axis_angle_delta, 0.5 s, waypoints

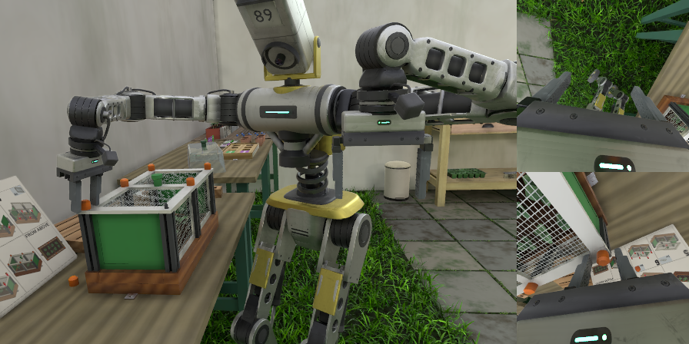R 527 -242 218, 7 -21 -97, 95 30 0, 42. L 350 361 292, 0 0 -100, 50 -87 0, 110. Base. Camera 877 557 457, -75 -62 -23, -63 78 -5

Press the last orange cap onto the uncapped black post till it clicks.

right position: 0.3 -0.8 3.4; rotation: 0.79 -0.17 -0.58 5.1
left position: 0.0 0.0 0.0
base: 0.0 0.0 0.0
